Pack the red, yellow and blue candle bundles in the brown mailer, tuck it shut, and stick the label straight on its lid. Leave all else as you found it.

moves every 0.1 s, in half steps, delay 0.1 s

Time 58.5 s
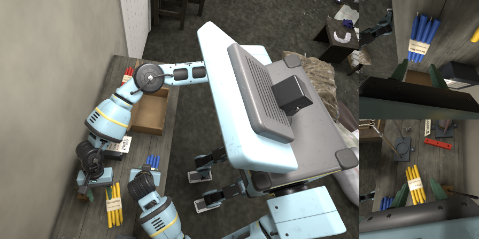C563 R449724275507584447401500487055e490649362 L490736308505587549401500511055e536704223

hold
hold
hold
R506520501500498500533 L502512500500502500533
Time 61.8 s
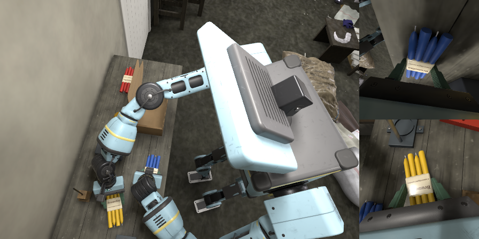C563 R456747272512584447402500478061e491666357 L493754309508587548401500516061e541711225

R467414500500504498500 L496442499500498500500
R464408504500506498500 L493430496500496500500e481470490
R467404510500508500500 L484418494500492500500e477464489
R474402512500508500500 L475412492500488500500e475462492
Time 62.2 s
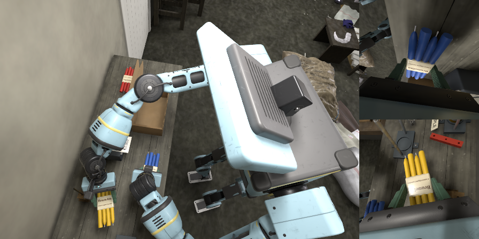C563 R450730273511584446402501482061e490654359 L492742309507587548401500514061e537705223

R479400515500506500500 L471414490500486500500
R481400517500506500500 L469420489500486500500
R483402516500506500500 L475440492500488500500
R483402514500506500500 L485460495500490500500
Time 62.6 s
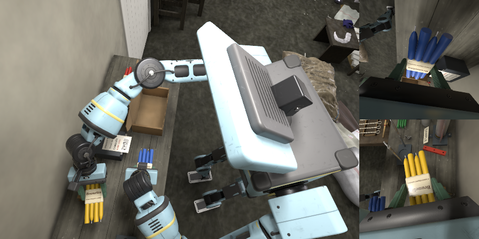C563 R446708276508584446401501487061e490641363 L485724306502587549400500504061e532698223

R480400513500506500500 L494480499
R478400511500506500500e514454499
R478402509500508500500e514458490
R477408508500508500500e513468485 L500500498
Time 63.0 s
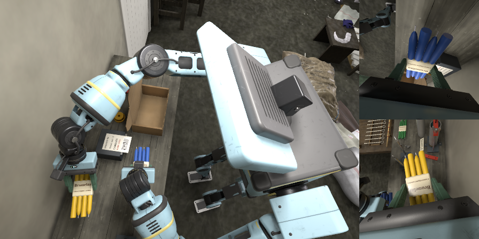C563 R441684279505584445400501493061e493631364 L484720306500587549400500500061e531697223

R479428505500506500500
R482456502500504502500
R489476498
hold
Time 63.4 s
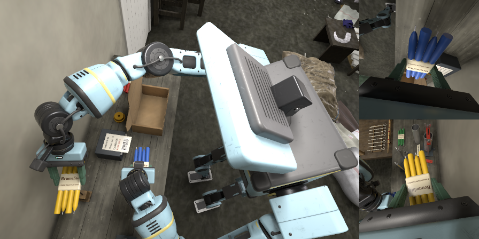C563 R437672280502584445400500496061e495629360 L484720306500587549400500500061e531697223

hold
hold
hold
R500500500 B499497499
B497493497
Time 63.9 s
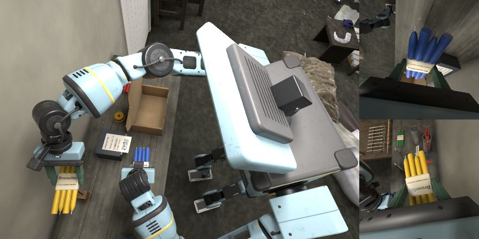C563 R437672280502584446400500496061e495629361 L484720306500587549400500501061e531697223

B495488495
B492483493
B490479491
B489475489
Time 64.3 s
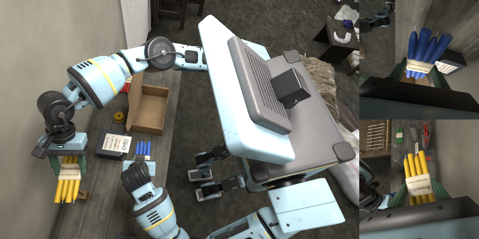C563 R438672291501584445400500498061e497629370 L486720316501587549400500503061e531697232

B488472487
B486469486
B485467486
B484465485
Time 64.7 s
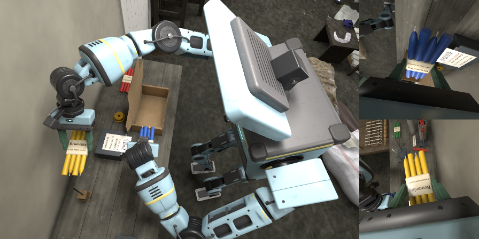C563 R440672312499584445400500502061e503629389 L488720335503587548400500507061e530697249

B483464484
B483463484
B484463484
B484465485
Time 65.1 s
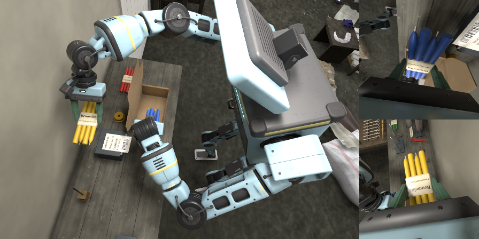C563 R444672340496584445400500508061e510629410 L494720360506587548401500512061e531697270

B485467486
B486469487
B487472488
B489476489
